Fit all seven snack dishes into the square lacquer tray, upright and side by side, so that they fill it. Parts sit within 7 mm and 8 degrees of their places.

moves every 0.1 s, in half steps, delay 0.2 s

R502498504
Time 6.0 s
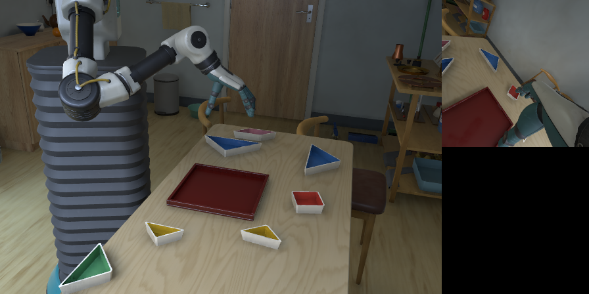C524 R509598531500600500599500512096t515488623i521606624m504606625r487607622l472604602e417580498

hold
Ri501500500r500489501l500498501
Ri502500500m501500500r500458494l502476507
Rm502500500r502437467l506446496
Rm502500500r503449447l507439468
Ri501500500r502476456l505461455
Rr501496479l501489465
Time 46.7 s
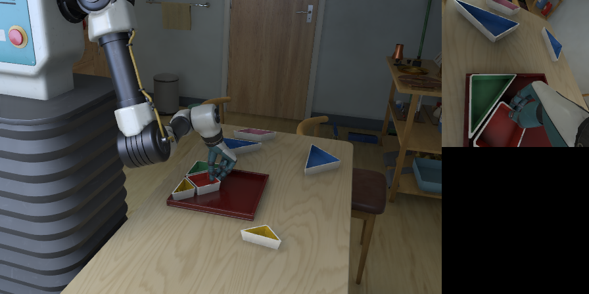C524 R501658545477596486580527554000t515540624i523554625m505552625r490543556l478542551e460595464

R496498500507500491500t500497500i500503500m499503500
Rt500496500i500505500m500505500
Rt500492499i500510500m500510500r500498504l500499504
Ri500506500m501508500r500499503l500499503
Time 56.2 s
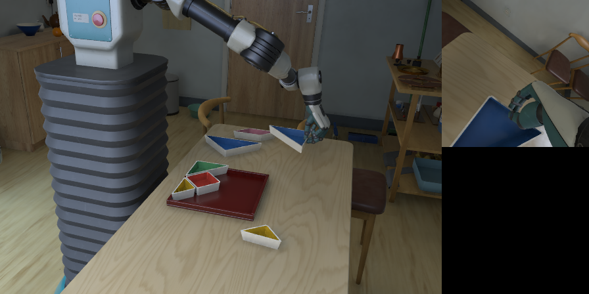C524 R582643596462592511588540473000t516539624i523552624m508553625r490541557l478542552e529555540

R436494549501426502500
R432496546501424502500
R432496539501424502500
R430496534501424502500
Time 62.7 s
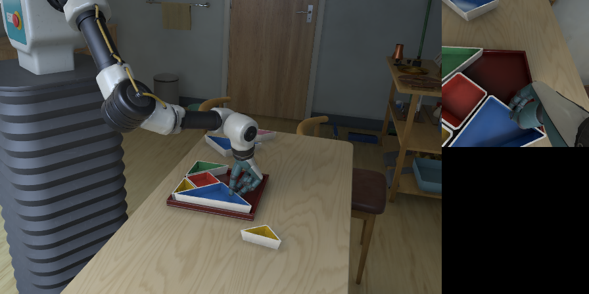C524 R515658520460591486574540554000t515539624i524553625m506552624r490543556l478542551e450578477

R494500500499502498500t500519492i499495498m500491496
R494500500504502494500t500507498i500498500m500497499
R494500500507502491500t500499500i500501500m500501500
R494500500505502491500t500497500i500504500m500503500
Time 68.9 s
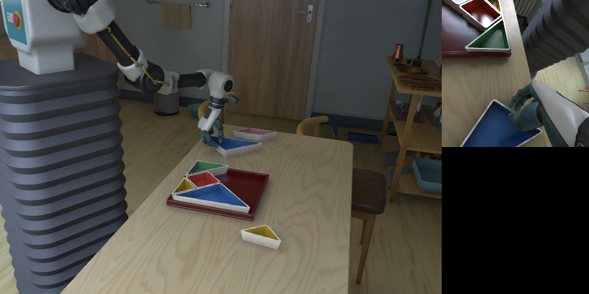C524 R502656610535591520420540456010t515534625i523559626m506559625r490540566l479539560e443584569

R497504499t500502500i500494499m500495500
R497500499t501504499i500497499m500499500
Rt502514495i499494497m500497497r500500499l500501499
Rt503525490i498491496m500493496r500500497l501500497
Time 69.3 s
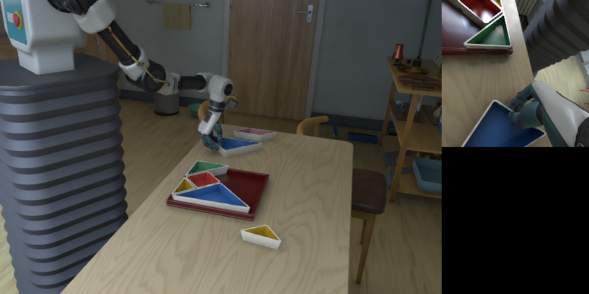C524 R502659610536591520420541456002t515537625i524554626m506554626r490540566l479539560e444583570

Rt503529487i496487495m499490495
Ri496487495m499490495r500500497l501500497
R497496499r500500497l501500497
R497490499
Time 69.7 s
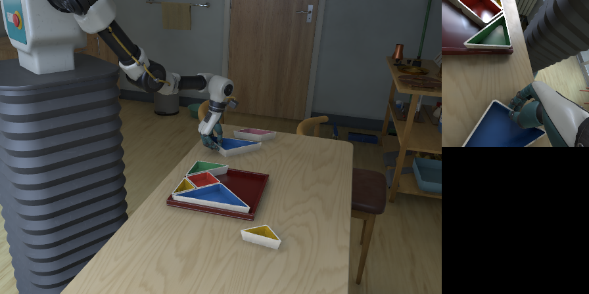C524 R502660610535591520420540456000t515539625i524553626m507553625r490540563l479539558e445583570

R498480496500502500500r500500497l500500498
R503454486500510500500
R507432469502524499500r499500497l500500498
R512424441501542497500
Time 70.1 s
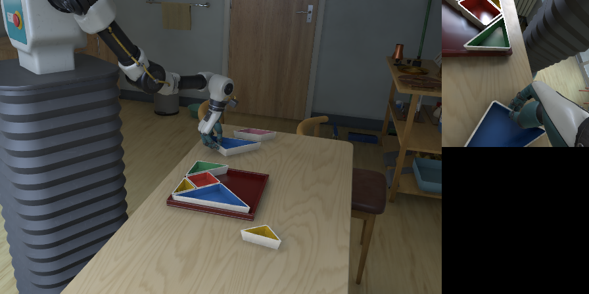C524 R502658609535592519419540457000t514539625i523552626m506553625r491540560l479539554e444584569

R517432417499558498500
R522452402500568500500t504527488r500501499l500501499
R525474399500572500500
R526490396500572500500
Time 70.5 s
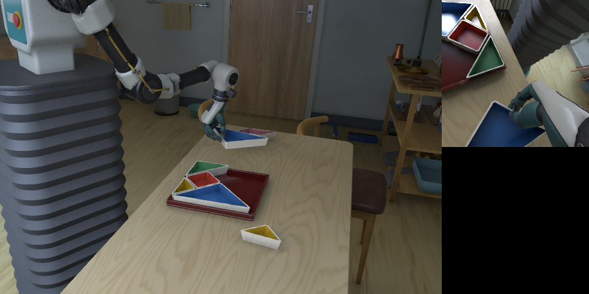C524 R505645596540592507410540483000t514539624i523552626m507553625r490540558l479539553e443590560

R528494395499574498500r500501499l500501499
R526496396499574498500
R526496396499574498500
R527496393500576500500r500502499l500501499
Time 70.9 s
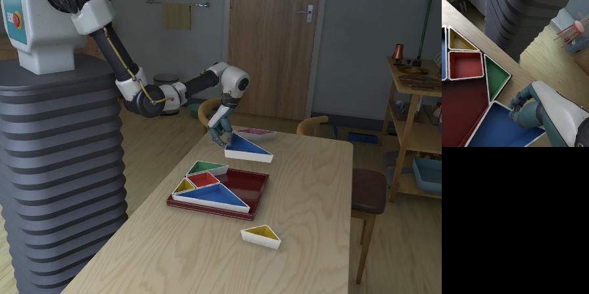C524 R511643575538592488413540528000t514540624i523552626m507553625r490541557l478541552e447594541

R528498395500574500500
R525506405500566500500
R521514420499558498500
R514514444499540498500
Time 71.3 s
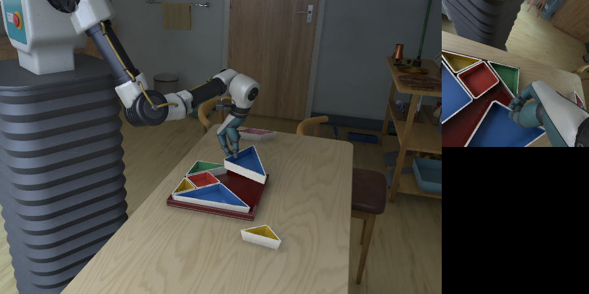C524 R516644554527592471437540566000t514540624i523552626m507554625r490543556l478542551e453593517

R505510472499522498500
R500502489
R499498498
hold
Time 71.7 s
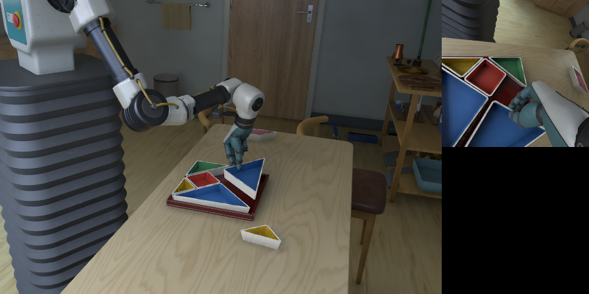C524 R518647543519592465455540580000t514540624i523552626m507553625r490543556l478542550e454589504

hold
hold
hold
hold
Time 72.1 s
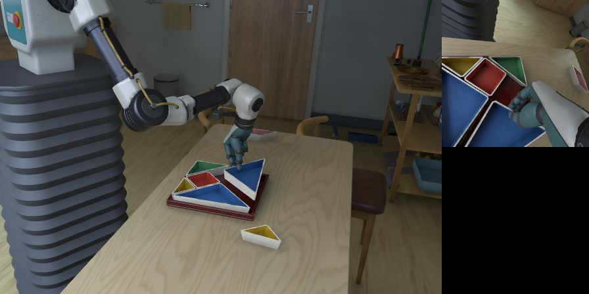C524 R518647543520592465455540580000t514540625i523552626m507553625r490543556l478542550e454589504

R499498503498506496500
R501500502498510494500
R501508502497510497500
R499514503497508499500
R499522503
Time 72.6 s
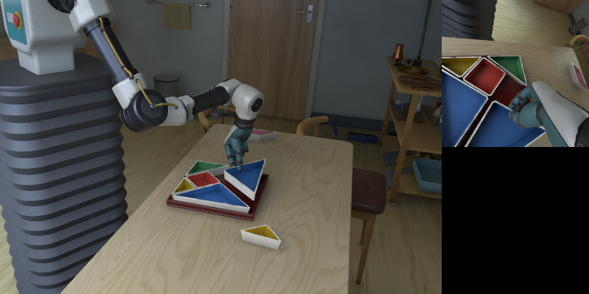C524 R519647543520591464458541581000t514539625i523552626m507553625r490543556l478542550e454590504

R498526501
R498526501
R498526501
R498522501
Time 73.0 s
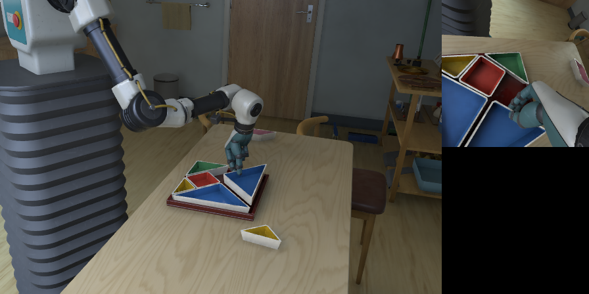C524 R519652543519591463461542582000t514540624i523552626m507554625r490543556l478542550e453591506

R498518501
R498512496
R498506496
R498500494499500498500
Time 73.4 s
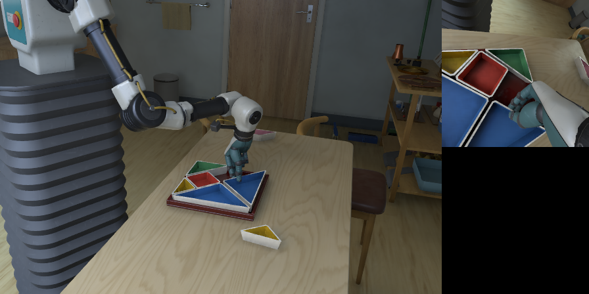C524 R519657543519591463461542582000t514540624i523552626m507553625r490543556l478542550e452592509

R498500494502500499500t503521492i498491496m499492496
R500500494506500504500t501507498i499497499m500497499
R500500494511500506500t500499500i500501500m500501500
R500500496509500505500t500497500i500503500m500504500
